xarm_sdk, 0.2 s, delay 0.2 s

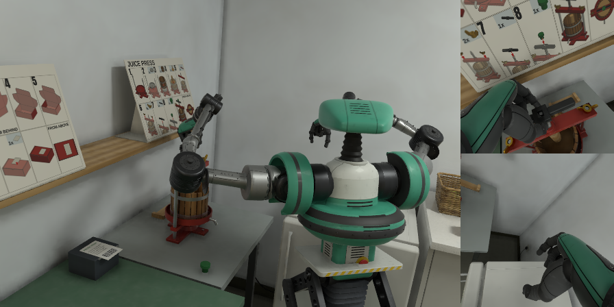R 477 -121 368, 0 -1 -100, 92 39 0, 41, tips 15 8 124, 15 85 125, 7 44 74, -10 40 66, -22 39 60. L 457 431 365, 26 -19 -95, -59 -81 0, 16, tips 15 -25 124, 16 -66 125, 6 -45 63, -10 -42 56, -22 -42 51. Base. Camera -1013 700 775, 92 -27 -28, -26 -96 7
right.set_servo_cartesian([476.6, -121.2, 368.1, -179.8, 0.2, 112.7])
right.set_gripper_position(364)
right.move_thumb(14.8, 8.2, 124.3)
right.move_index(15.2, 85.0, 125.3)
right.move_middle(6.7, 43.7, 73.7)
right.move_ring(-9.8, 40.3, 66.1)
right.move_little(-21.6, 39.1, 59.8)
left.set_servo_cartesian([457.3, 430.7, 364.9, -179.8, -18.9, -36.3])
left.set_gripper_position(141)
left.move_thumb(15.1, -24.8, 124.2)
left.move_index(15.8, -66.0, 125.3)
left.move_middle(6.5, -45.5, 62.9)
left.move_ring(-10.5, -42.4, 56.0)
left.move_little(-22.0, -41.7, 50.5)
base.move(0.0, 0.0, 0.0)

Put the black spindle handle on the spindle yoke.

right.set_servo_cartesian([476.4, -121.2, 368.2, -179.8, 0.2, 112.7])
right.set_gripper_position(359)
right.move_thumb(14.8, 8.3, 124.3)
right.move_index(15.2, 84.2, 125.1)
right.move_middle(6.7, 43.7, 73.8)
right.move_ring(-9.9, 40.6, 65.4)
right.move_little(-21.4, 39.1, 59.9)
left.set_servo_cartesian([458.0, 431.2, 355.0, -179.8, -18.9, -36.3])
left.set_gripper_position(4)
left.move_thumb(17.1, -44.7, 119.1)
left.move_index(18.1, -46.3, 119.1)
left.move_middle(6.5, -44.7, 63.5)
left.move_ring(-10.2, -42.2, 56.2)
left.move_little(-21.6, -41.8, 50.4)
base.move(-0.1, 0.1, 0.0)
